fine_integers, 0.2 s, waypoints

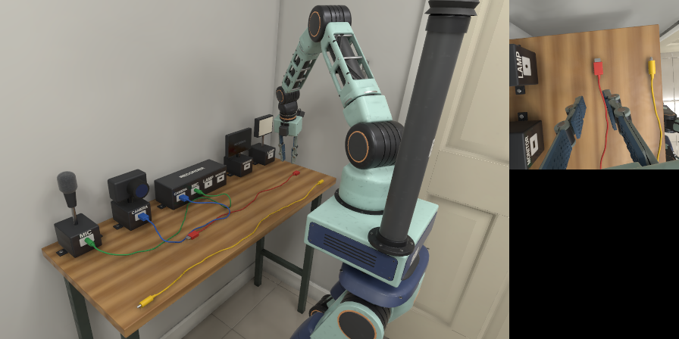R 479 -343 99, 4 -22 -97, -98 -19 0, 34. Base. Camera -203 752 622, 56 -72 -42, -77 -63 4
47868,-34260,9878,23047,-18933,2654,3395,0,0,0

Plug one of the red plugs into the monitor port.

46815,-38836,8979,21548,-20381,2584,3697,1,0,0
